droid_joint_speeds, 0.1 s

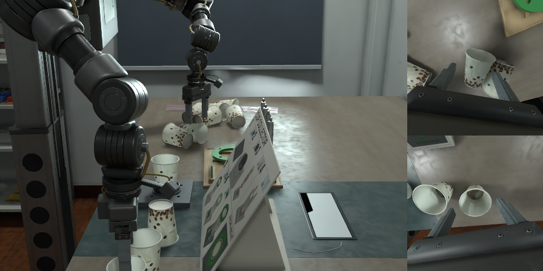R joints 69 90 -113 74 -47 11 -105, 238 -748 122, -1 0 -100, 6 -100 0, 90. L joints 74 26 -113 110 -66 -24 -47, 395 182 92, 0 0 -100, -63 -78 0, 80. Torso joints 844. Base. Camera 352 -1556 625, 4 94 -33, 100 -4 -1

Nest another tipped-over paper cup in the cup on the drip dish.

[0.21, 0.22, 0.39, 0.16, -0.59, -0.16, -0.17, 0.19, 0.00, -0.01, 0.00, -0.01, 0.00, 0.01, 0.00, 0.28, 0.000, 0.000, 0.000, 0.00]
